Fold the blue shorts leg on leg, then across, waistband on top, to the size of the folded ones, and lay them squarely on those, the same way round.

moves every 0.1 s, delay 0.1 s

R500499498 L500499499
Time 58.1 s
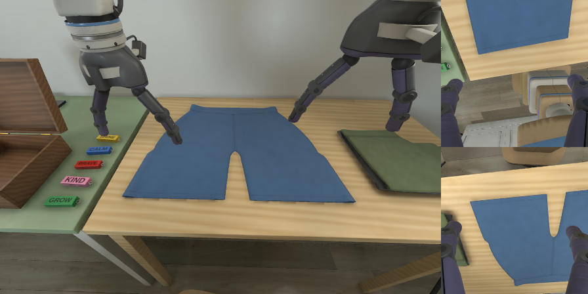C543 R552542311500600500401500516126t500426646i500574647e572478256 L465554316500600500599500484126t500575646i500426647e421482281 E510543

E490500
E465500
R501499499 E432500
E401500
E383500
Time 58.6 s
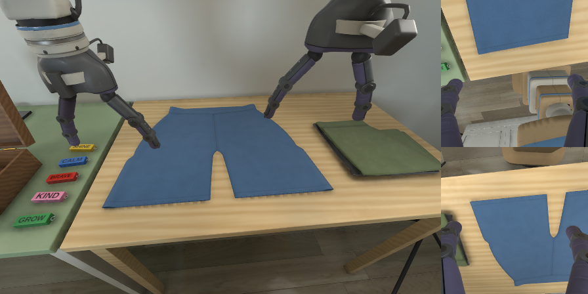C543 R538542318500600500400500499126t500426646i500574647e567478267 L451554309500600500600500500126t500575646i500426647e414482266 E500543

E383500
E402500
E435500
hold
hold
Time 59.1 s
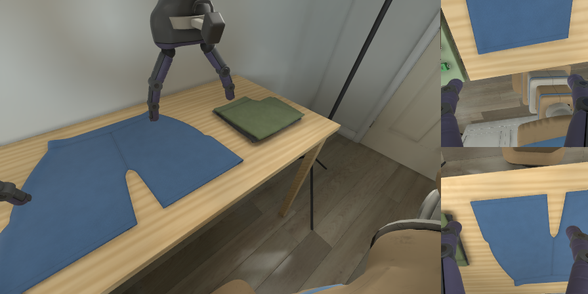C543 R490542323500600500414500450126t500426646i500574647e540478293 L419554272500600500587500550126t500575646i500426647e407482217 E470543

hold
hold
hold
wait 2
B501499504
B503497512
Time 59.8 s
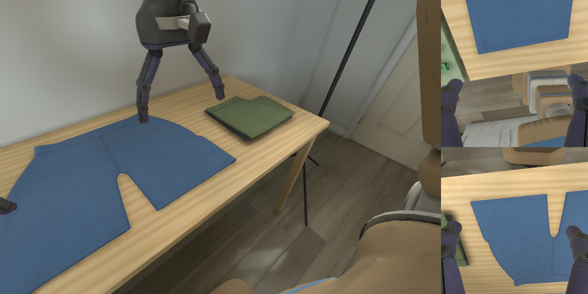C543 R487542323500600500415500447126t500426646i500574647e538478294 L418554270500600500585500552126t500575646i500426647e408482214 E469543

B506495522
B508493532
B511490542
B514488552
B516487559
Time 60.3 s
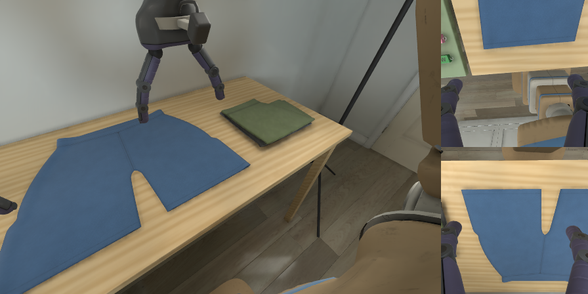C543 R487542323500600500415500447126t500426646i500574647e539478293 L418555270500600500585500552126t500575646i500426647e407482215 E469543

B517486566
B519484572
B520483576
B522482580
B521482580
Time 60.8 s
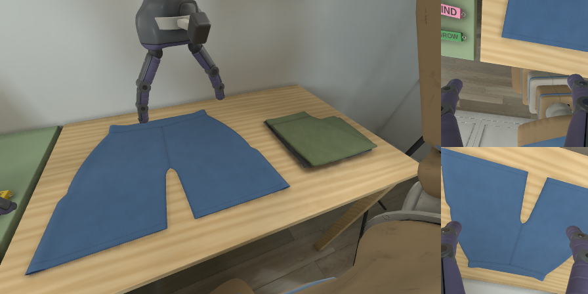C543 R487542323500600500415500447126t500426646i500574647e540478292 L418554270500600500585500552126t500575646i500426647e407482215 E469543

B522482584
B522483580
B522483579
L501499499 B521483577
B519484571
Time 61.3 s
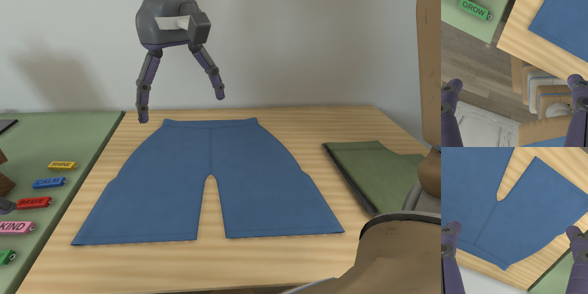C543 R487542323500600500415500447126t500426646i500574647e540478292 L418554270500600500585500552126t500575646i500426647e407482215 E469543

B517485566
B515487560
B513489551
B511490542
B509492533
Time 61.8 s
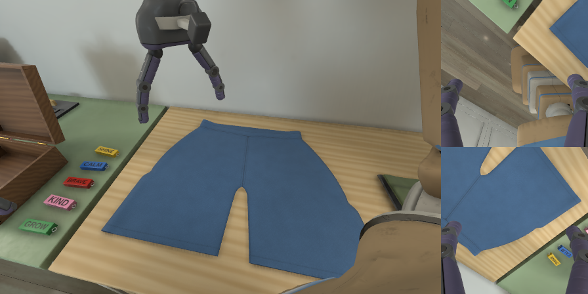C543 R487542323500600500415500447126t500426646i500574647e538478294 L418554270500600500585500552126t500575646i500426647e408482214 E469543

B506495521
B503498512
hold
hold
hold
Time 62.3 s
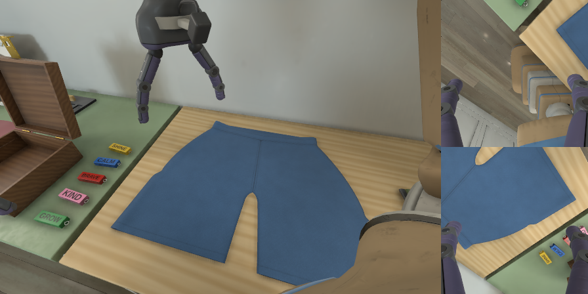C543 R488542323500600500415500447126t500426646i500574647e539478294 L418554270500600500585500552126t500575646i500426647e408482214 E469543

hold
R501500501500499500500t500505500i500494500 Lt500495500i500506500
R502501501500498500500t500512500i500488500 L502500500500501500500t500488500i500512500
R502502503500496499500 L503501501t500488500i500512500
R503503505500495498500t500510499i500490499 L504502502500502500500t500490500i500511500
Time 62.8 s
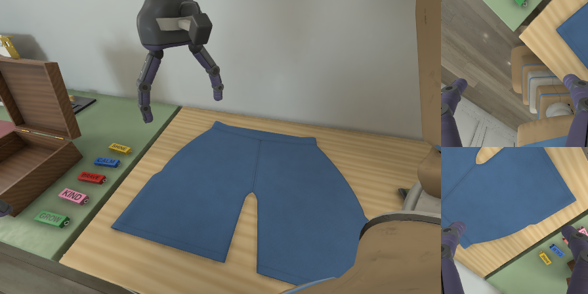C543 R488542323501600500416500446115t500434647i500565647e538478294 L418555270500600500586500552115t500566646i500435647e408482214 E469543

R503505507501493498500t500507500i500489500 L504503503500503500500t500493500i500511500
R503507509501491498500t500506500i500489500 L505505503500503500500t500495500i500511500
R503509512501488497500t500505500i500488500 L507506504500504500500t500495500i500511500
R504510514501487496500t500506500i500489500 L508507505500505500500t500494500i500511500
R505512515501485496500t500507500i500488500 L508508506501506500500t500493500i500511500
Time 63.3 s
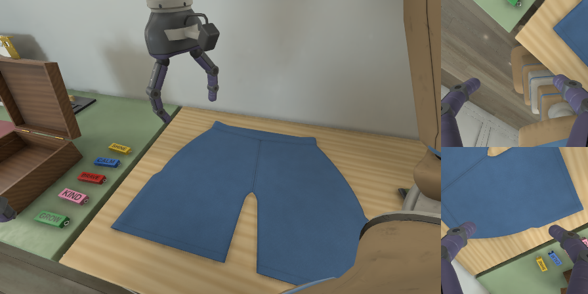C543 R489546329506600501427505432088t500445646i500549647e535480294 L420558272500600500588500547089t500556646i500450647e408483217 E469543

R505512516501484496500t500508500i500489500 L508509507501506500500t500492500i500511500
R505513517501483495500t500508500i500495500e483512506 L509509507500506500500t500492500i500505500
R504513518501483495500t500508500i500495500e482514508 L509509507500506500500t500492500i500505500
R504514518501482495500t500508500e483516510 L508509507500506500500t500492500
R504513518501482495500t500508500e484517511 L509509507500506500500t500492500
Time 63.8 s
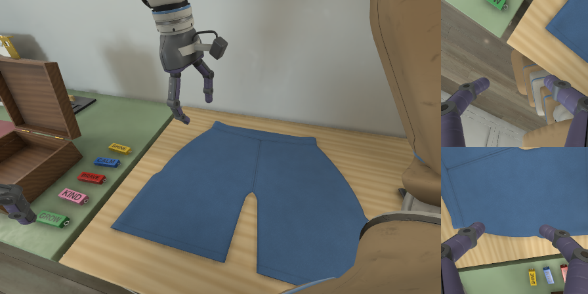C543 R491554338513599505451511414066t500456646i500538647e529484296 L424563276500600500593500536066t500544646i500461647e408485222 E469543

R505514518501482495500t500502500i500492499e485518513 L509509507501506500500t500499500i500508499
R506514517501483495500t500510498i500481496e487518512 L509509507501506500500t500490498i500520496
R506513516502483495500t500502500i500501500e489517511 L509509507500506500500t500496499i500506499
R505513517502482495500e491516511 L509510507500506500500t500498500i500494501
R505514517501482495500e492514510 L508509507500506500500
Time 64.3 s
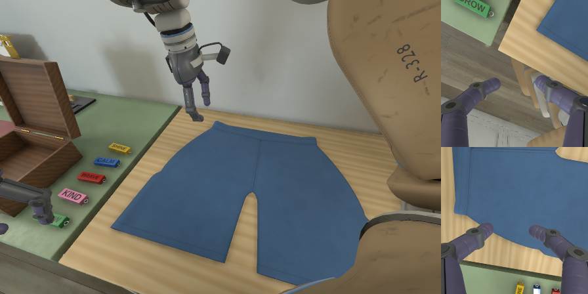C543 R493561348519597512482516403046t500465645i500528646e523492302 L429569280500600500597500526043t500534645i500474645e410487227 E469543

R505514517501482495500e494512510 L509509507500506500500
R505513517501483495500e496512509 L509510507501506500500t500501500i500497500
R505513517501483495500e497511509 L509510507501506500500
R505514517501482495500e498511509 L508510507500506500500
R505514518502482495500e500510510 L508509507500506500500
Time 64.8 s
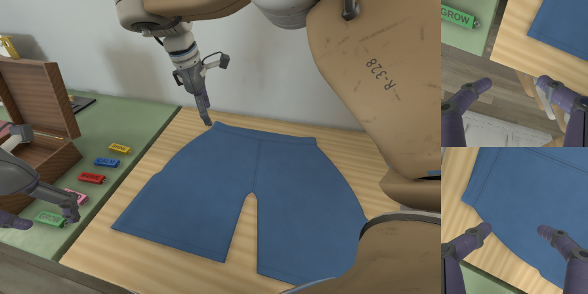C543 R495569358524595520516516403056t500464646i500536647e522498307 L433575285500600500599500515056t500537646i500464647e412489233 E469543

R505514517501483495500e500511509 L509509507500506500500
R505513517501483496500e500510510 L509509507501506500500
R505513517501482496500e501510511 L508509507501506500500
R505512517502483495500 L508509507500506500500
R505513517502483495500 L508510506500506500500
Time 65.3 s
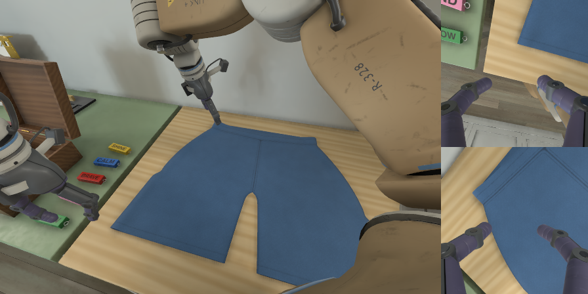C543 R497577368524593529547515413056t500464646i500536647e523502312 L437580289500600500600500504056t500537646i500464647e415492238 E469543

R505513517501483496500 L508509506500506500500
R505513516501483496500e505512513 L508509506500506500500
R505513517501482495500e505515514 L508510507501506500500
R505513518501482495500e505515514 L508510508501506500500
R505513517501483495500e506513512 L508509507500507500500
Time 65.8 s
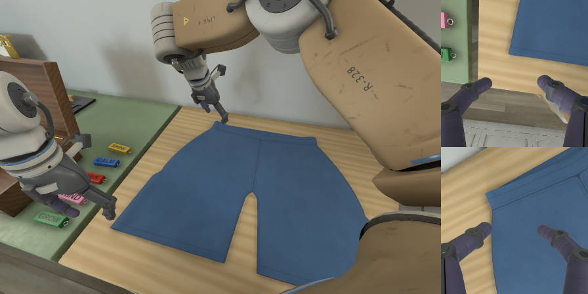C543 R499584377522590537571511431056t500464646i500536647e526506318 L440585293500600500600500494056t500537646i500464647e419495243 E469543

R505513516501483495500e507513512 L509509506500507500500
R505512516501483496500e508513512 L508509506501506500500
R504511515501484496500e508513511 L507508506501505500500
R504511513501486496500e506513510 L506507505500505500500
R504508512501488497500e506512509 L506506504500504500500
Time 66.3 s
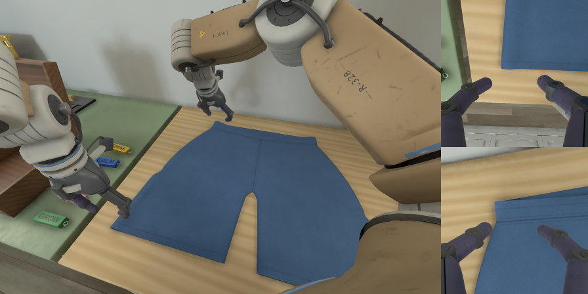C543 R501592388517588544591504458056t500464646i500536647e530512324 L445591297500600500598500481056t500537646i500464647e423499248 E469543

R503507510501490497500e505512507 L505505503500503500500
R502505507501491498500e504511507 L504504502500503500500
R502504505501493498500e503509505 L502503502
R501502503501496499500e501507503 L501502501501502500500
R500500501501498500500 L501500499
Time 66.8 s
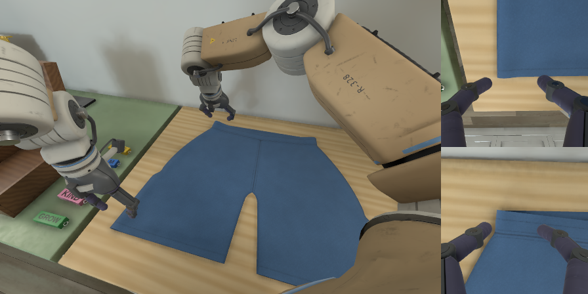C543 R502596393513587548597500474056t500464646i500536647e534516328 L447594299500600500597500476056t500537646i500464647e426501251 E469543

R501499499500499500500
hold
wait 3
R500498498
R500497497 L499498498
R500496497 L499498497
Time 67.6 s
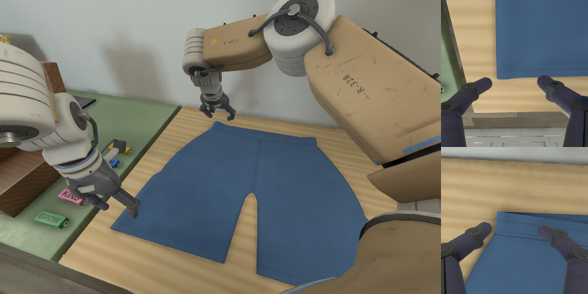C543 R502596393512587548597500475056t500464646i500536647e534517329 L447595299500600500597500475056t500537646i500464647e426501251 E469543

hold
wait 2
R500499498 L500499499
R500500498e498508502 L500501499
R499502498e498511503 L499503499
R500505499e497510502 L499505500
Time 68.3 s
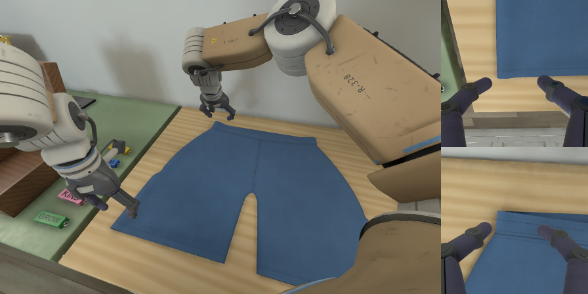C543 R502596393512587548597500475056t500464646i500536647e535517329 L447595299500600500597500475056t500537646i500464647e425501251 E469543

R499506499e496509501 L499507500
R498508499 L499510500
R498510499 L498511500
R499511499 L498512500
R499512498 L499513499
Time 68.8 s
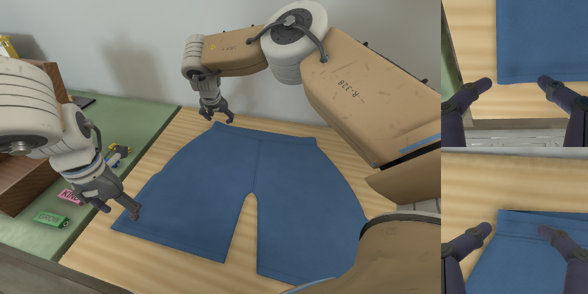C543 R501600394513587548597500475056t500464646i500536647e534521330 L446599300500600500597500475056t500537646i500464647e425504252 E469543

R500511498 L500513499
R501510498e499514503 L500512500
R501509498 L500510500
R501507499 L500508499
R500505498 L500506498
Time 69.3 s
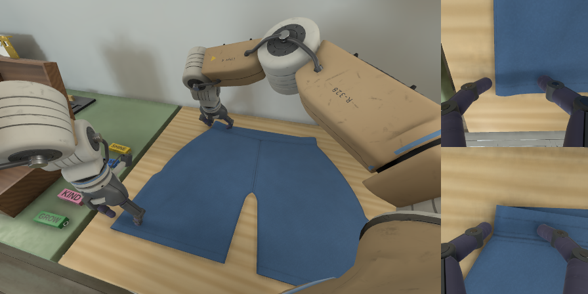C543 R501607393513587548597500475056t500464646i500536647e533526331 L446606301500600500597500475056t500537646i500464647e425509255 E469543

R500503498 L500504498
R500502498 L500502499
R500502498
hold
Lt500501501
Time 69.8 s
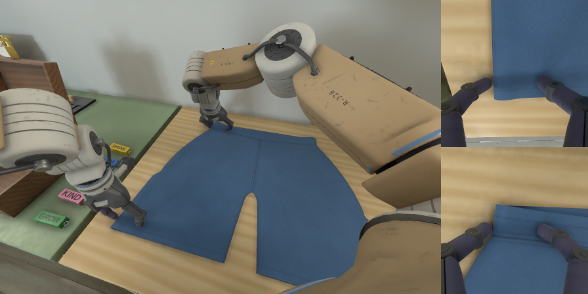C543 R501608394513587548597500475057t500464646i500537646e533528331 L446608301500600500597500475056t500536646i500464647e425510256 E469543

hold
Rt500505500i500495501 Lt500496501i500505500
R502502498 L501501498t500495500
R503501497t500505500i500495500 L502501498t500495500i500505500
R503501497t500505500i500495500 L502501498t500495500i500505500
R503501497t500505500i500495500 L502501498t500495500i500505500
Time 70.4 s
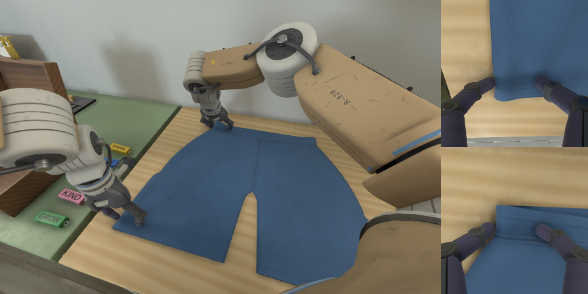C543 R501608394513587548597499475050t500468646i500534647e533527332 L447608301501600500597499475049t500534646i500468647e424510256 E469543

R504501497t500505500 L503501498t500495500i500505500
R504501498t500506500i500495501 L503501498t500495500i500505500
R504501498t500506500i500496501e504506503 L503501498t500495500i500505500
R504501497t500506500i500496501e506508504 L503501498t500495500i500505500
R504501498t500506500i500495500e505506503 L503501498t500495500i500506500
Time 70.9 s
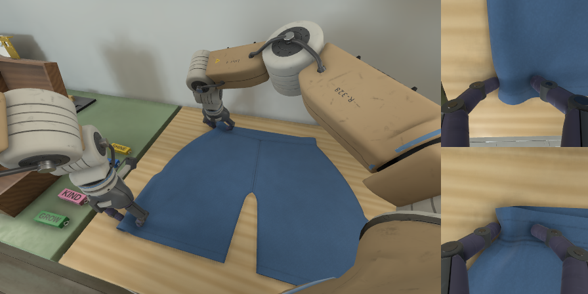C543 R503608393513587548597500475036t500475646i500528646e536527333 L449608300500600500597500475036t500528646i500475647e425510256 E469543

R504501498t500506500i500495500e502501501 L503501498t500496500i500506500
R504501497t500506499i500495500e502501501 L502501498t500496501i500506500
R504501497t500506499i500496500 L502501498t500496501i500506500
R504501498t500506499i500496500 L503501498t500496501i500506500
R504501498t500505500i500496501 L503501498t500495500i500506500
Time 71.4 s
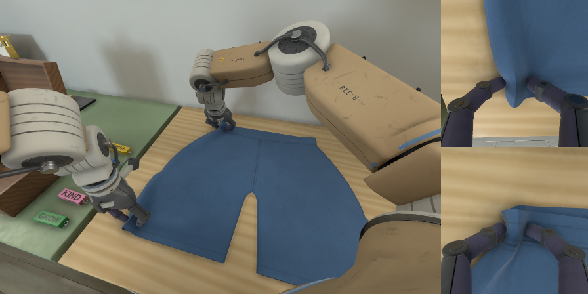C543 R505608393513587548597500475022t500482646i500521646e538527334 L450608300500600500597500475022t500521646i500482647e426510256 E469543

R504501497t500504500i500497501 L502501497t500495500i500506500
R504501497t500504500i500497501 L502501497t500495500i500506499
R504501498t500505500i500496501 L502501498t500495500i500507499
R504501498t500505500i500496501 L502501498t500495500i500506499
Rt500505500i500496501 L501501498t500496500i500505500
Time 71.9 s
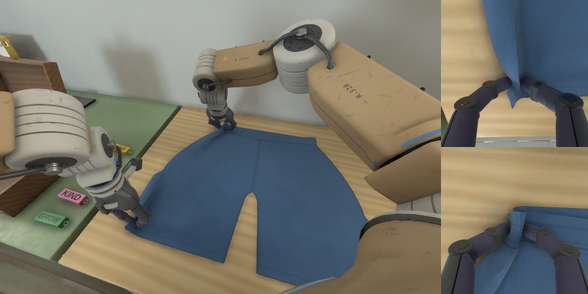C543 R506608392512587548597500475011t500488646i500515646e540527334 L452608299500600500597500475007t500514646i500490647e427510256 E469543

Rt500506499i500496500 Lt500496500i500505500
Rt500506499i500495500 Lt500501500i500505500
Rt500507499i500499500 Lt500501500i500506499
Rt500507497i500491497 Li500507499
Rt500520490i500473486 Lt500493498i500510495
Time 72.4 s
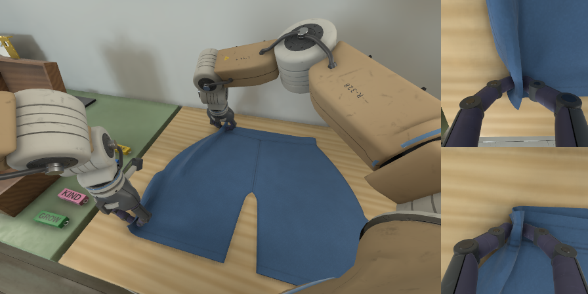C543 R507608392512587548597500475006t500491647i500514647e541527334 L452608300500600500597500475003t500514646i500494647e427510256 E469543

Rt500530480i500458472 Lt500480491i500527483
Rt500532478i500455467 Lt500469482i500540468
Lt500467479i500543463
Ri500455468
Lt500468480i500543464
hold
R501500498 L500500498
R501498498500499501500 L500498498
R502495498501499502500 L500495498
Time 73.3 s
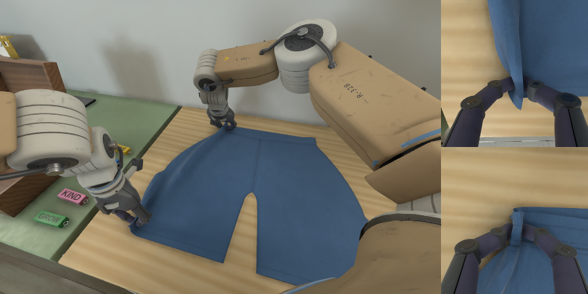C543 R507608392513587548597500475002t500494646i500512646e541527334 L452608299500600500597500475000t500512645i500495646e427510256 E469543

R502492498501498503500 L501491498
R503488498501498504500t500529481i500458472 L502487498
R504486498501497505500t500524486i500464479 L503485497
R505484497502497506500t500518490i500472486 L503483497
R507484497502496506500t500516491i500474488 L504480497
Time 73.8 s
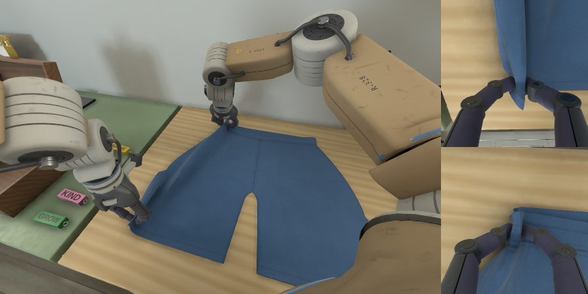C543 R508605392507587550597505478002t500494646i500512646e549523335 L453604299500600500597500475000t500512645i500496646e428507255 E469543

R507483497502496507500t500520489i500470484 L505478497
R507483497502496507500t500523486i500466480 L506478497
R508485497503495507500t500526484i500462477 L507478497
R508486497503495507500t500529481i500459472 L507478496
R509486497502495508500t500526484i500463477 L509477496
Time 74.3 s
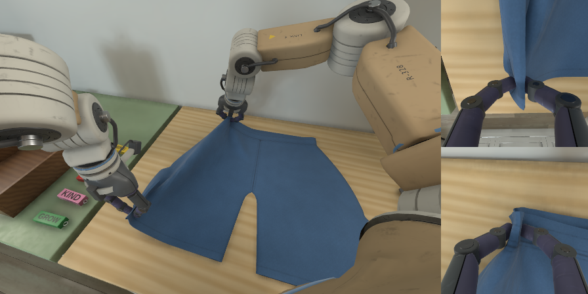C543 R511596391491584553597519487002t500493646i500512646e565519336 L456593298500600500597500475000t500512645i500496646e430500251 E469543

R508487497502495508500t500529481i500459473 L510478496
R509488497503496507500t500531478i500456468 L511480496
R509488496503496507500t500529481i500460473 L511480496
R509489496502495507500t500528482i500461474 L511480496
R509490496502495508500t500523486i500467481 L512480495
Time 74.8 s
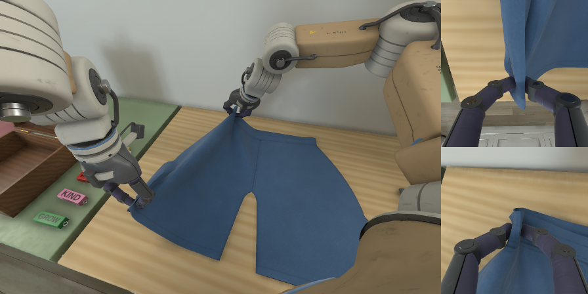C543 R516590390475579556595532496002t500493646i500511645e582520333 L461582297500600500597501475000t500512645i500496646e434495248 E469543

R510491496503495508500t500523487i500468482 L512482495
R510491496503496507500t500517491i500475488 L512483495
R509492496502496506500i500476489 L511485496
R507493496502496505500t500516492i500477490 L510487496
R505494497502497504500 L508491496
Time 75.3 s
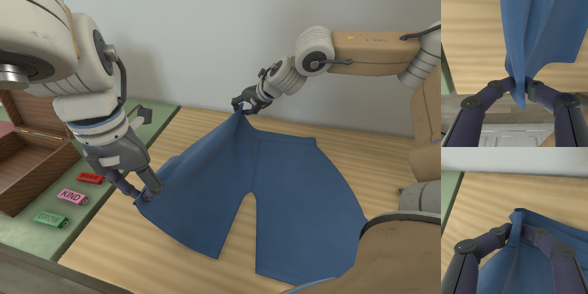C543 R520586388461573556590544505003t500492646i500511646e597525329 L468573296500600500597501475000t500512645i500496646e439491245 E469543

R504496497501498503500i500477489 L506492497
R503497498 L504494498
R502498498500499501500 L503496498
hold
hold
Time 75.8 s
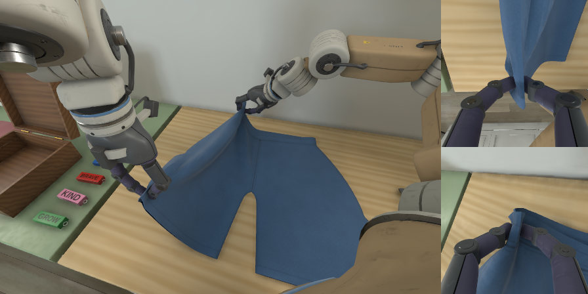C543 R522585388456570556587548509003t500492646i500511646e603528326 L471569295500600500597500475000t500512645i500496646e442490244 E469543

R500498499
hold
hold
hold
hold
R499498499
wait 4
B498498500
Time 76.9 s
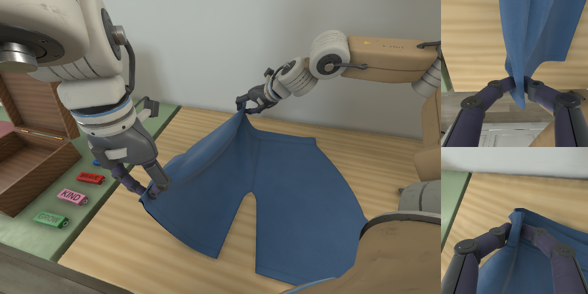C543 R522585388455570556587548509003t500492646i500511646e603528326 L471569295500600500597500475000t500512645i500496646e442490244 E469543

B491492500
B482483501
R503497498 B474474501
B468469500
B463465500
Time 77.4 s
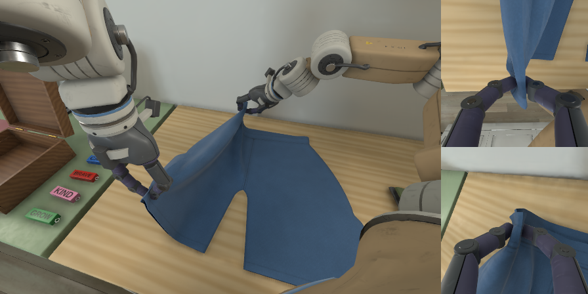C543 R523585388456570556587548509003t500492646i500511646e604528326 L472569295500600500597500475000t500512645i500496646e443489244 E469543

B463465500
B465467500
B470472500
B478479500
B487487500
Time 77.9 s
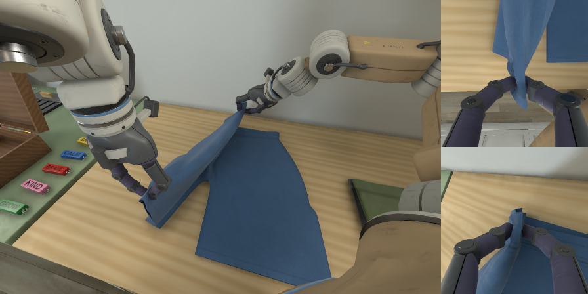C543 R522585388455570556587549509003t500492646i500511646e602528326 L471569295499600500597501475000t500512645i500496646e441490244 E469543

hold
hold
hold
hold
L502498497
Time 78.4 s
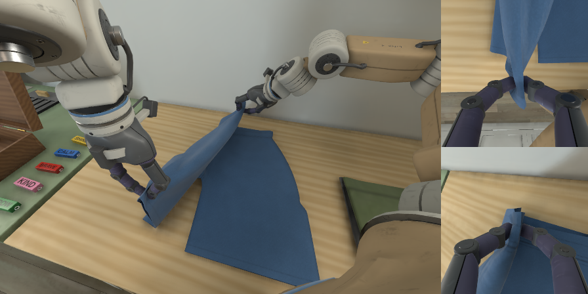C543 R522585388456570556587548509003t500492646i500511646e603527326 L471570295500600500597500475000t500512645i500496646e442490244 E469543

hold
hold
hold
hold
hold
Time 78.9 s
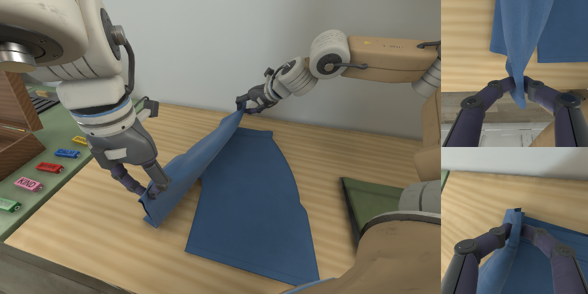C543 R522585388455570556587548509003t500492646i500511646e603528326 L471569295500600500597500475000t500512645i500496646e442490244 E469543

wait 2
R499498499 B499499500
R497498499 B499499499
R495498499 B498498499
R493498500 B497497498
R492498500 B496496498
